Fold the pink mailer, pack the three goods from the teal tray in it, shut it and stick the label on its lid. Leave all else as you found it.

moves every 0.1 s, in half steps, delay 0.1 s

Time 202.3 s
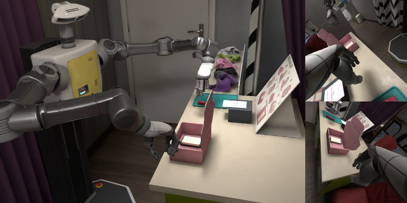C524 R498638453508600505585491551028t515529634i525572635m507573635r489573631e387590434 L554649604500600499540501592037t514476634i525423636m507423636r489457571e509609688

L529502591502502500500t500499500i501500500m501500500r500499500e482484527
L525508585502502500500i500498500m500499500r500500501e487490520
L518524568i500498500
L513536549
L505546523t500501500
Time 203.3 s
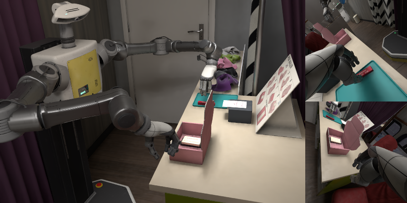C524 R499638453508600505585491551028t515529634i525572635m507573635r489573631e387590434 L562660627500600499542501591035t514475634i526424635m507424635r489456571e503610696

hold
L498528498
L500554498502498500500
L498558498
L498542500
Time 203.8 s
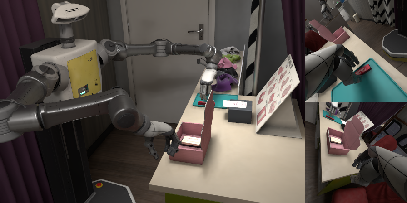C524 R498638453508600505585491551028t515529634i525572635m507573635r489573631e387590434 L562667627500600500541500591035t514475634i526424635m507424635r489456571e503612696

L498530502
L499522504
L499514504
L501508504
L501504504
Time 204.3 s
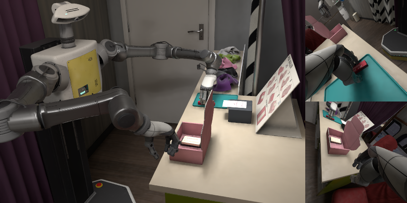C524 R498638453508600505585491551028t515529634i525572635m507573635r489573631e387590434 L562674628500600500541500591035t514475634i526424635m507424635r489456571e503616695

L501504504
L499502504
hold
Lm500499501
hold
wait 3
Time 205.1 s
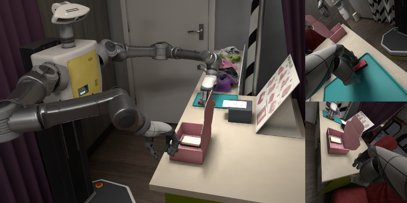C524 R499638453508600505585491551028t515529634i525572635m507573635r489573631e387590434 L562675628500600500541500591035t514475634i526423635m507424635r489456571e503617695

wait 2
L496500499t501497500i500502500m500503500
L495500497t501493500i500506500m500507500
L495500497t502490500i500509500m500510500
L495500497t502489500i500510500m500511500
Lt501491500i500510500m500505500
Lt500501500i500502500m500500499
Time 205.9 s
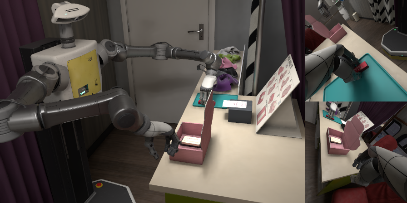C524 R498638453508600505585491551028t515529634i525572635m507573635r489573631e387590434 L562675628500600500541500591017t516467635i526433636m507434636r489456571e503617695

Lt500495498m500502498
L498502500t501491497i499502498m500505498r500500497
Lt501487496i499504498m500506498
Lt501488496r500500497
L498496500t501488497i499505499r500500497
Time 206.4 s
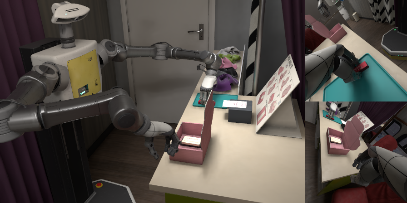C524 R499638453508600505585491551028t515529634i525572635m507573635r489573631e387590434 L562675628500600500541500591015t516466634i526433635m507434635r489456568e503617695

L498476500t501489497r500500497e506486497
L498450500t501489497m499506498r500500497e504476501
L498420500e508464501
L498404498t501489497r500499497e508458501
L495396491
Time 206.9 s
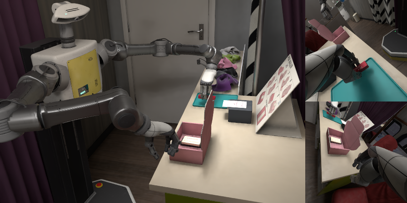C524 R499638454508600505585491551028t515529634i525572635m507573635r489573631e387590434 L562664628500600500541500591015t516466634i525433635m506434635r489456564e503612696

L490404475t501489497m500506498r500499497
L480436444498498500500t501489497r500499498
L469470414t501489497r500499499
L465494396500498500500t501489497r500498499
L462502390500498500500t500489497e530518453
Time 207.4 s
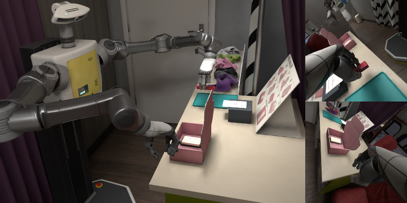C524 R498638453508600505585491551028t515529634i525572635m507573635r489573631e387590434 L557647614500600500540500591015t516466634i525433635m506434636r489454561e506606694

L462504390t500489497e529516451
L462504392498498500500t500489497
L462504392498496500500t500489497
L462504392t500489497
L462506392498498498500t500489497
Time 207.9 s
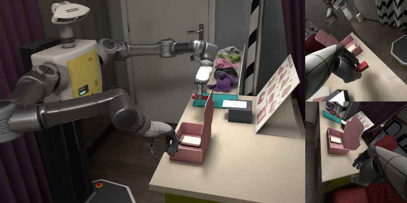C524 R498638453508600505585491551028t515529634i525572635m507573635r489573631e387590434 L548649585500600501538500592015t516466634i525433635m507434636r489453560e513610681

L460504393498498498500t500489497
L460504393498496500500t500489497
L462506394t500489497
L464506392498498498500t500489497
L462506392498498498500t500489497e517508411
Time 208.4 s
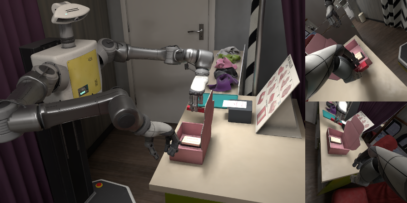C524 R498638453508600505585491551028t515529634i525572635m507573635r489573631e387590434 L538650557499600501536500593015t516466634i525433635m507434636r489453560e520615661

L462504392498496498500t500489497
L462504394t500489497
L462506394498498498500t500490497
L464506394498498498500t500490497
L464506394500496498500t500490497
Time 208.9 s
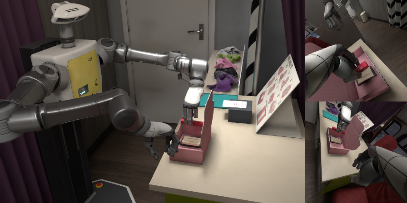C524 R498638453508600505585491551028t515529634i525572635m507573635r489573631e387590434 L529652528500600500534500594015t516466634i525434635m507434636r489453560e523617637

L465504402t500489497
L477502439498498498500t500489497
L491500479t500489497
Lt500489497
Lt500489497
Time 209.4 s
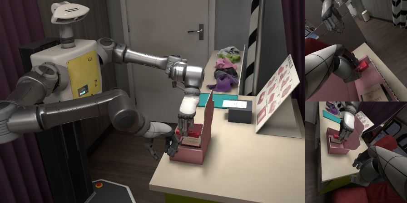C524 R498638453508600505585491551028t515529634i525572635m507573635r489573631e387590434 L523653511500600501533499594015t516466634i525434635m507434636r489453560e521617619

Lt499489497
Lt499490497
L500514502t499490497
L502538502t499489497
L504558501t499489497
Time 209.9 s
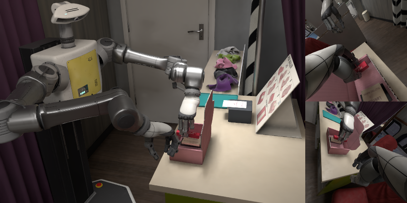C524 R498638453508600505585491551028t515529634i525572635m507573635r489573631e386590434 L523655511500600500533500594015t516466634i525434635m507434636r489453560e521618620

L502564502t499489497
L500564502t499490497
L499562504t499490497
L499552504t499490497
L498536502t499489497
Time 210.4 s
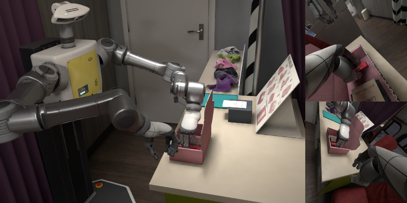C524 R498638453508600505585491551028t515529634i525572635m507573635r489573631e387590434 L524672511500600500533500594015t516466634i525434635m507434636r489453560e518627620

L498520502t499489497
Lt499489497
Lt499489497
Lt499489497
Lt499489497
Rt500499500i500502501 Lt499489497
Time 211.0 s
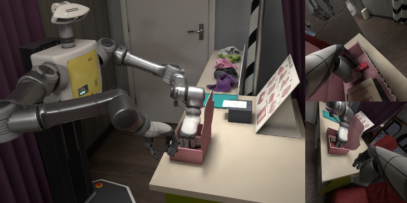C524 R498638453508600505585491551028t515529634i525572635m507573635r489573631e387590434 L524675511500600500533500595015t516466634i525434635m506435635r489453560e517630620

Rt498491502i500512503m500506501r500495497 Lt499489497
Rt496477502i500526502m500519502r499480484 Lt499489497
Rt495471500i500529500m500530501r500470461 Lt499489497
Rt496472497i500525497m500527500r501479452 Lt499489497
Ri500514497m500520498r501493462 Lt499489497
Rr501500484 Lt499489497
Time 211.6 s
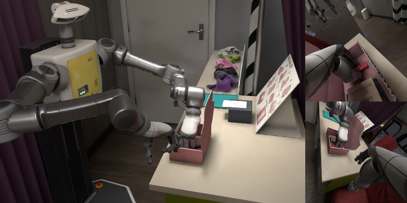C524 R498638453508600505585491551090t510498635i526606637m507602637r489542591e387590434 L524675511500600500533500595015t516466634i525434635m506435635r489453560e517630620

Rm500505499r501500494 Lt498489497
Ri500501500r500501497 Lt498489497
R505502505502508502500t501505501i500495501m500496500 Lt499495499i500503499m500503499
R516510510509524507500t501509501i500490501m500492500 Lt500499500i500500501m500501500
R524514515514536510500t502511500i500489500m500490500 Lt500501500i500499500m500499500
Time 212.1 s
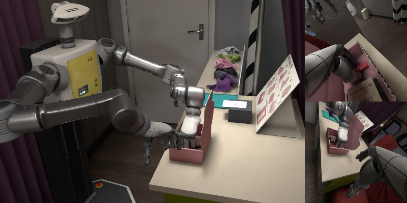C524 R499639453507600505586491549103t509492633i526611635m507611635r489544572e387590434 L524675511500600500533500595016t516466634i525434635m506435635r489453560e517630620

R529516516516542510500t502510500i500490500m500490500 Li500499500
R527516516516542510500t502509500i500491500m500490500 Lt500501500i500499500m500499500
R526518514515540508500t502509500i500490500m500489500 L498500502i500498500m500498500
R526518514515540508500t502510500i500490500m500489500 Lt499505500i500494500m500494500r500500501
R524516515516542510500t502510500i500490500m500489500 Lt499507500i500491500m500490500r500502505
